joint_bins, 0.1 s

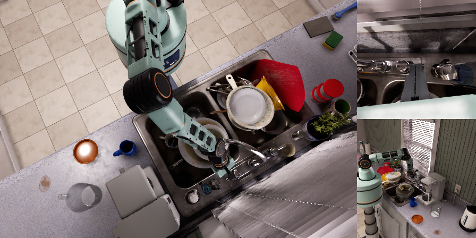R joints 26 78 33 88 23 -19 116, 744 0 109, 64 13 -76, 20 -98 0, 0. Torso joints 470. Camera 659 -204 1192, -24 12 -96, 49 87 -1

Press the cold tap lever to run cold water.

125 133 127 119 129 131 127 0 128
